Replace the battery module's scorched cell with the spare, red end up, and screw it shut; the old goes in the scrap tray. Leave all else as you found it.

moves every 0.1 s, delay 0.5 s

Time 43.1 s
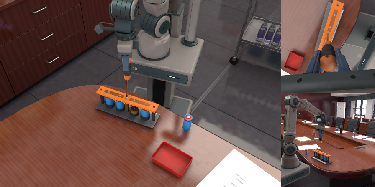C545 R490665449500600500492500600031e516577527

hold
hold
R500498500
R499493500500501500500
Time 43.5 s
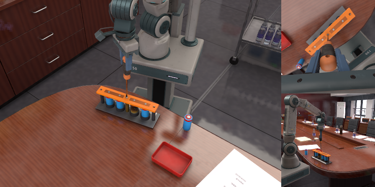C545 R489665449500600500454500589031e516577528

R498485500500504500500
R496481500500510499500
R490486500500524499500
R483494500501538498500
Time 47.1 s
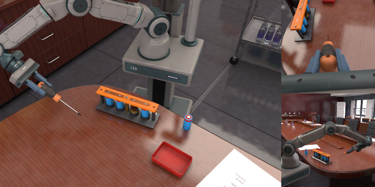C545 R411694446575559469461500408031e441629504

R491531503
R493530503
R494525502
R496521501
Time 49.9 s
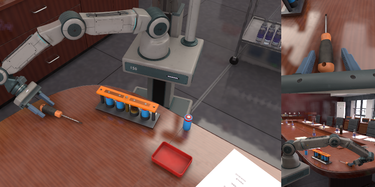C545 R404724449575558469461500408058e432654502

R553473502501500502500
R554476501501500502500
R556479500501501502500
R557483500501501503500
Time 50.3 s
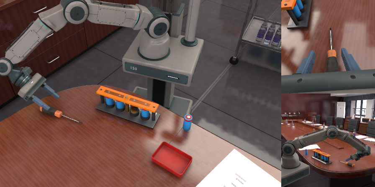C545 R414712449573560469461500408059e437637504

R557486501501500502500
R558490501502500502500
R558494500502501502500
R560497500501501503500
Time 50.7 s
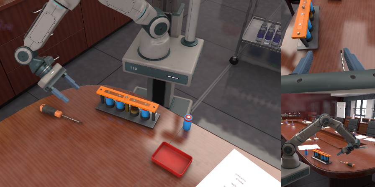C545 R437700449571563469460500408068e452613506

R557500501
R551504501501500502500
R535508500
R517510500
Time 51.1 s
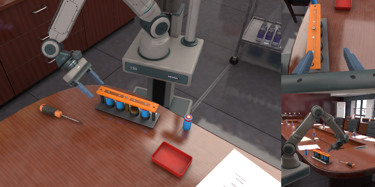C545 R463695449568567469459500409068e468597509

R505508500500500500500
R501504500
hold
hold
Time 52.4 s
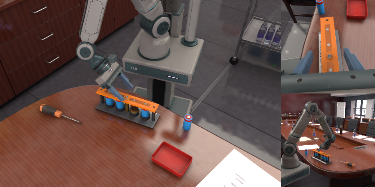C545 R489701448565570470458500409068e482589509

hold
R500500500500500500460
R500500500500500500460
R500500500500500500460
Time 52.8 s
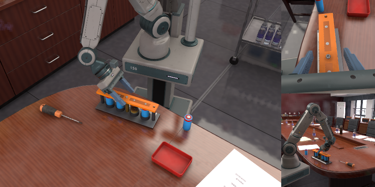C545 R490706447565570470458500409068e479592506

R499500500500501500490
R499500500500501500490
R499500500500500500490
hold
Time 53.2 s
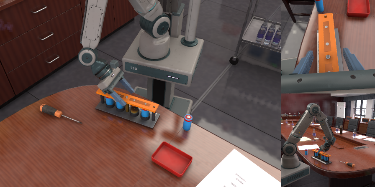C545 R490706447565570470458500409053e479592506

hold
hold
hold
R500499500
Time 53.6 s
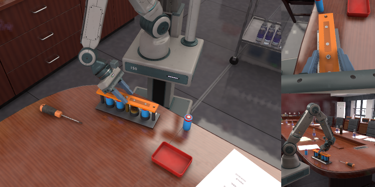C545 R490706447565570469457500410041e479592506

R500497500
R500495500
R500494500
R500494500
R500495500
R500494500
R500494500
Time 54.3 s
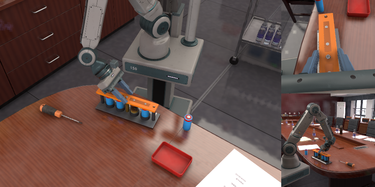C545 R490705447565570470458500409041e479591506

R500496500
hold
hold
hold
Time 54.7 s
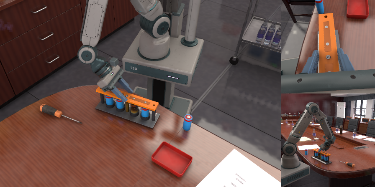C545 R490703447565570470458500409041e481590507

R500495499
R499491495
R495493482
R491499468
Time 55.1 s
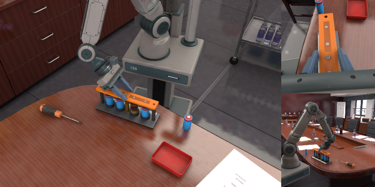C545 R490701447565570470458500409041e482590508

R489510458e480519477
R488520456
R490529461
R492534469
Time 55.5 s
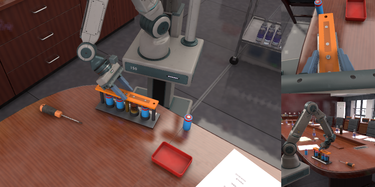C545 R490699445565570470457500409041e483589509

R495535480
R496533489
R498529495
R500524498
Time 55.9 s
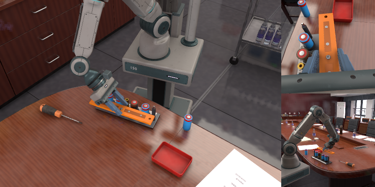C545 R485705428565570470458501409041e475597499

R501518500
R500512501
R500507501
R499503500
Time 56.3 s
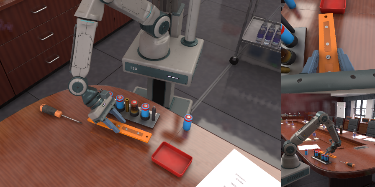C545 R483720420565569470458500409041e467609489

R500503500
hold
hold
R500500500
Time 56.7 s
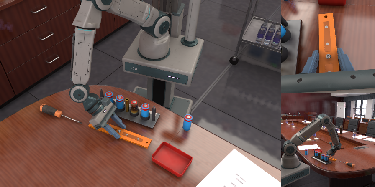C545 R483727420565569469457500409041e464614486

hold
hold
R500500500
R500500500500500500519
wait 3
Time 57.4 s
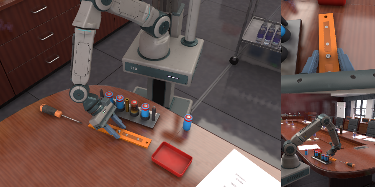C545 R483727420565569469457500410041e464614485

R500498500
R500494500
R500485501
R500472501
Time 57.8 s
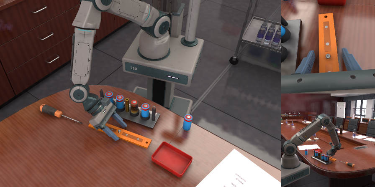C545 R483727420565569469457500410060e464615486

R501462503500501500494
R504459509500502500500
R508461518500504500500
R513467529500507500500
R517476538500509500500
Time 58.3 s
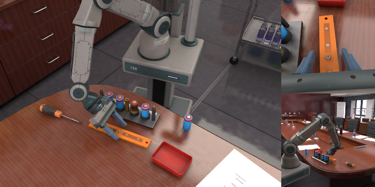C545 R483724420565569469457500410060e465612487

R519487543500510500500
R518497540500509499500
R513502530500506499500
R508503518501503500500
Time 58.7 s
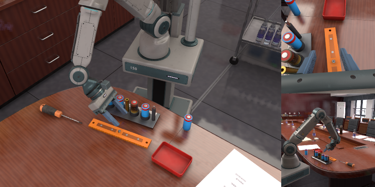C545 R485707424564570467454500411054e473600495

R504502507501501500500
hold
R499500500500500500500
hold
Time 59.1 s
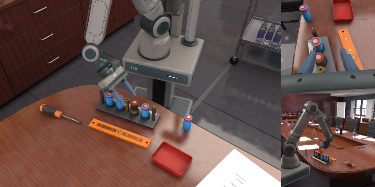C545 R492700441558570458442500419054e484588510

R500501500
R501505499
R503510498
R504516497
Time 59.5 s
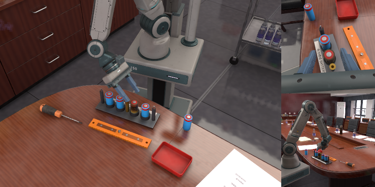C545 R494701446557570457439500420054e486586512

R505519496
R505518496
R504514497
R502508499
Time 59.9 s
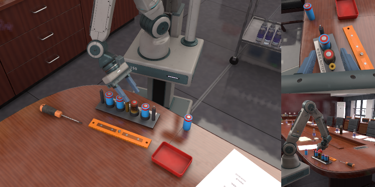C545 R494702446557570457439500420054e485587512

R501504500
hold
hold
R500500500500500500460
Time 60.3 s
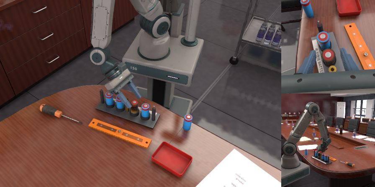C545 R496710444557570457440500420054e480591507

R500500500500500500460
R500500500500500500460
R500500500500500500490
R500500500500500500490
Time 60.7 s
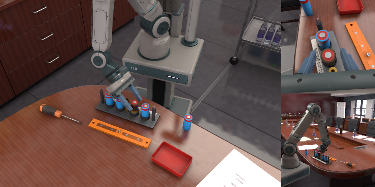C545 R497712444557570457439500420054e478592505

R500500500500500500490
hold
hold
R500497500
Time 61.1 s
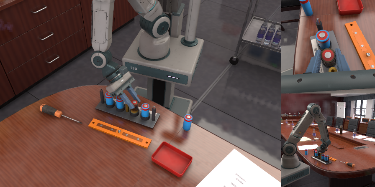C545 R497712444557570457439500420031e478592505

R500494500
R500489500
R500483500
R500473500
R500465499
R501462498
R502464494
R507473486499499500500
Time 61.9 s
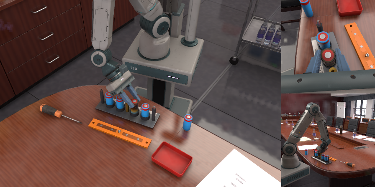C545 R497710444557570457439500420031e480591507

R513485476499498499500
R518499466500497499500
R522509458500497500500
R525515453500497500500
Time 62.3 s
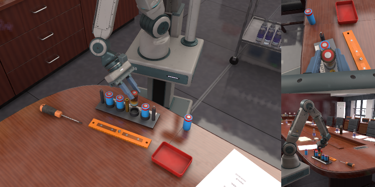C545 R497696443557570457439500420031e491584514

R525517452500497500500
R525517452499497500500
R526517452499497501500
R525516454499497501500
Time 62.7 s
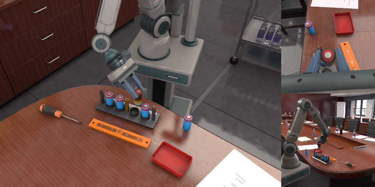C545 R502689434559569458442500419031e494584512

R522515458500498500500
R516511470500499500500
R510507481499499500500
R504503491
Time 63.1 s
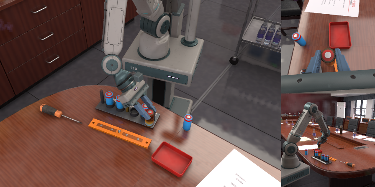C545 R513696413561569462446501416031e489592496

hold
hold
hold
hold
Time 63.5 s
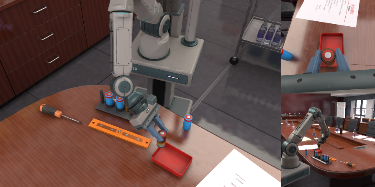C545 R523702396562570464449501414031e489601481

R503501498
R508504495
R514508491e500508491
R518512488
R516516490
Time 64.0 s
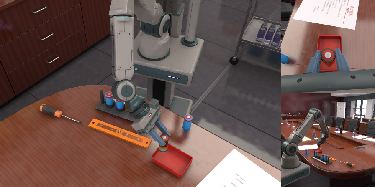C545 R524703393562569464450500414031e489602480

R511518494
R504516497
R501513499
R500508500
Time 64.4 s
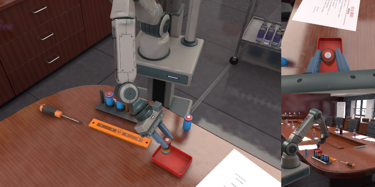C545 R527705391562569464450500414031e489604477

R500504501
hold
hold
R500502500501500500523
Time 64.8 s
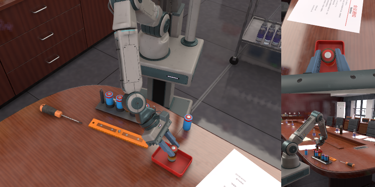C545 R532712388562569464450500414031e489610472

hold
hold
hold
R500496500
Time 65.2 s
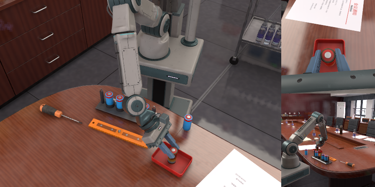C545 R533714388562569463450500414031e488611471

R500491500
R500484502
R501476506500499500500
R505475515500496500504
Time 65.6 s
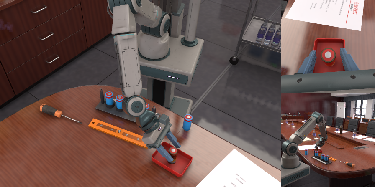C545 R533715388562569464450501414054e488611471

R510481527500493500500
R514490541500490500500
R518497553500487500500
R521502558500485500500
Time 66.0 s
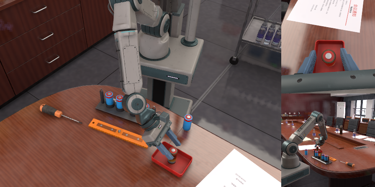C545 R533711388562570464450500414054e490609472

R521503558500485500500
R517503549501487500500
R511502535501491499500
R506502519501495499500
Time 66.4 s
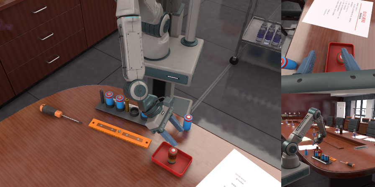C545 R536703399565570470458500409058e492601480

R503500508500497500500
R501500502
hold
hold
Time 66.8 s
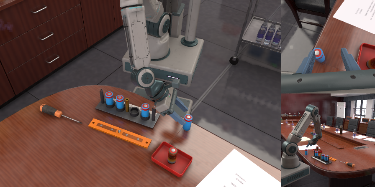C545 R545704423570570483477499403058e493595488

R502503500
R504508499
R506514499
R508518499
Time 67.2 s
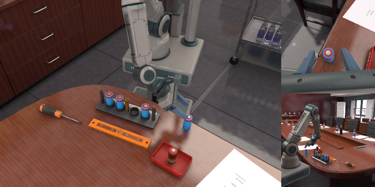C545 R547704428571570487483500402058e494594489

R508519499
R507516499
R504510500
R502505500
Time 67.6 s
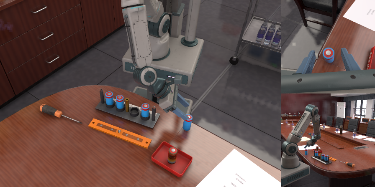C545 R548706428571570487483500402058e493595487

hold
hold
R500500500500500500460
R500500500500500500460
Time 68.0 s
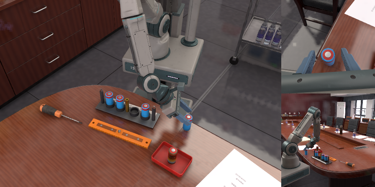C545 R551713427571570487483500402058e491600481

R500500500500500500460
R500500500500500500490
R500500500500500500490
R500500500500500500490
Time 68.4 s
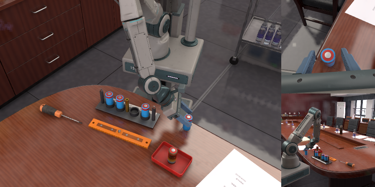C545 R551715427571570487482500402058e490601480

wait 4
R500495500
R499489500
R498479501500501500500
R495471502500502500500
R486467504500504500500
R476466506500506499500
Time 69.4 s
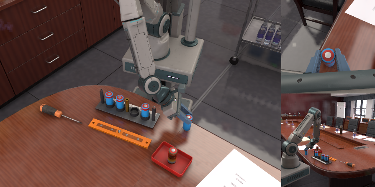C545 R551715427571570487482500402031e490601480

R466466509500508499500
R459469512500510500500
R454474514500511500500
R452480514500512500500
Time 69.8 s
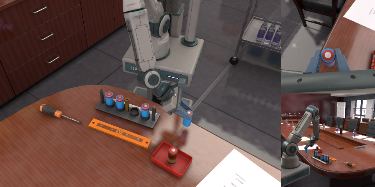C545 R550707428570570486481500402031e494595487

R450487514500513500500
R449493515501513500500
R448499515501513500500
R450505515500512500500
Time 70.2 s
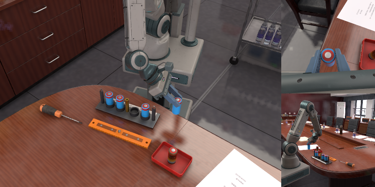C545 R537692432568569478470500405031e498586503

R462513512500509500500
R476519507500506500500
R489524503e478508492
R497526501
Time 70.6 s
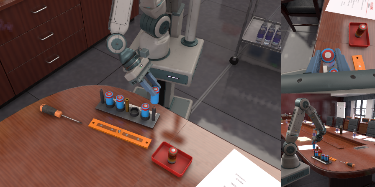C545 R515686438563570465452500412031e500582515

R500526500
R501524500
R500518500
R500511501
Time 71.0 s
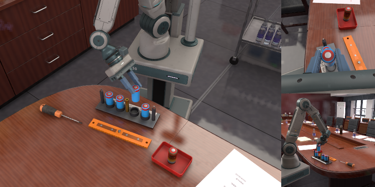C545 R498691443558569457440500420031e495583516

R500505501
R500501500
hold
hold
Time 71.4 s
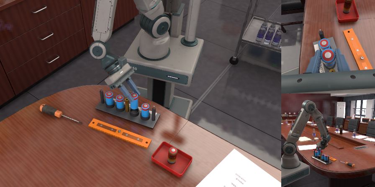C545 R497702443557569456440500420031e485587511

hold
R500501500
R500504500
R500505500
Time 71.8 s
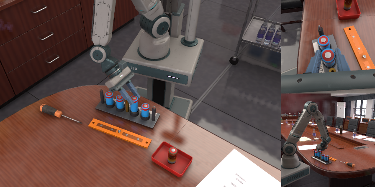C545 R497705444557570457439500420031e483589509

R500505501
R500505501
R500505500
R500505500
R500505500
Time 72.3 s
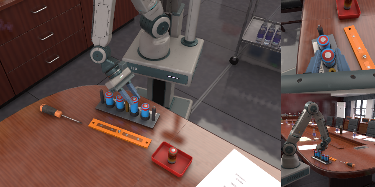C545 R497707443557569456439500420031e482589509

R500505500
R500505500
R500505501
R500505501
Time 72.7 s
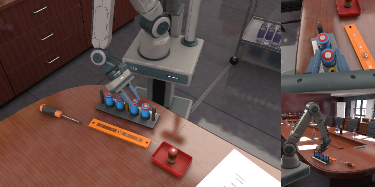C545 R497709444557570456439500420031e480590508

hold
R500504500
R500500500
hold
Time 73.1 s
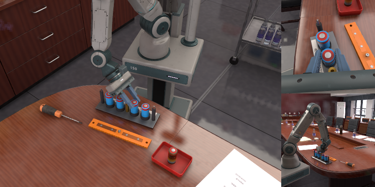C545 R497711444557570456439500420031e478592506

hold
hold
hold
hold
R500500500500500500521
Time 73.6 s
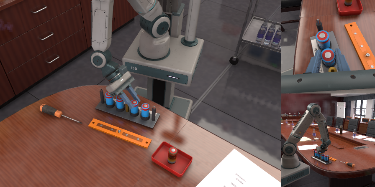C545 R497711444557569456439500420031e478592506

hold
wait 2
R500497500
R500492500
R499483499
